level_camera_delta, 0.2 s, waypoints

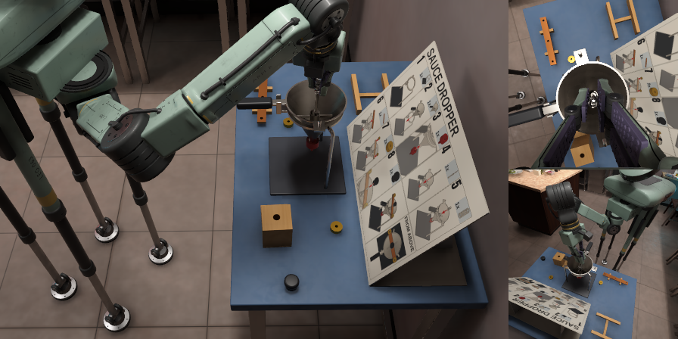R 107 718 768, 9 94 33, 96 0 -26, 11. Base. Camera 1859, -2 79 61, 100 3 0

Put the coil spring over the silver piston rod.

R499546499499500500498 B500500500
